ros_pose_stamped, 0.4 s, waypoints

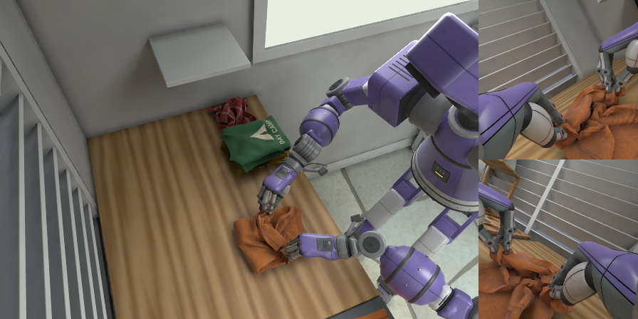R 456 -231 860, 49 21 -85, 85 9 51, 0, tips 16 40 125, 22 50 126, 8 51 124, -13 47 122. L 481 -88 860, 36 -39 -85, -75 43 -51, 0, tips 16 -38 124, 21 -55 127, 3 -52 126, -12 -47 122. Base. Camera 843 201 1823, -34 -53 -78, -84 54 0
right_pose: {position: {x: 0.4559, y: -0.2307, z: 0.8598}, orientation: {x: 0.627, y: 0.728, z: 0.247, w: 0.122}}
right_gripper: {position: 0.0000}
right_thumb: {thumb_x: 0.0159, thumb_y: 0.0395, thumb_z: 0.1245}
right_index: {index_x: 0.0222, index_y: 0.0504, index_z: 0.1257}
right_middle: {middle_x: 0.0081, middle_y: 0.0507, middle_z: 0.1240}
right_ring: {ring_x: -0.0125, ring_y: 0.0473, ring_z: 0.1220}
left_pose: {position: {x: 0.4809, y: -0.0882, z: 0.8597}, orientation: {x: -0.463, y: 0.843, z: -0.265, w: 0.066}}
left_gripper: {position: 0.0005}
left_thumb: {thumb_x: 0.0157, thumb_y: -0.0381, thumb_z: 0.1244}
left_index: {index_x: 0.0212, index_y: -0.0550, index_z: 0.1267}
left_middle: {middle_x: 0.0035, middle_y: -0.0521, middle_z: 0.1256}
left_ring: {ring_x: -0.0125, ring_y: -0.0466, ring_z: 0.1216}
base: {forward: 0.0000, left: 0.0000, turn_left: 0.000}

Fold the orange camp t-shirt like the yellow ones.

right_pose: {position: {x: 0.4461, y: -0.2276, z: 0.8525}, orientation: {x: 0.622, y: 0.725, z: 0.261, w: 0.135}}
right_thumb: {thumb_x: 0.0221, thumb_y: 0.0832, thumb_z: 0.0974}
right_index: {index_x: 0.0172, index_y: 0.0219, index_z: 0.1098}
right_middle: {middle_x: 0.0055, middle_y: 0.0395, middle_z: 0.1178}
left_pose: {position: {x: 0.4681, y: -0.0859, z: 0.8520}, orientation: {x: -0.459, y: 0.839, z: -0.281, w: 0.075}}
left_gripper: {position: 0.0000}
left_thumb: {thumb_x: 0.0222, thumb_y: -0.0821, thumb_z: 0.0971}
left_index: {index_x: 0.0186, index_y: -0.0251, index_z: 0.1112}
left_middle: {middle_x: 0.0051, middle_y: -0.0382, middle_z: 0.1178}
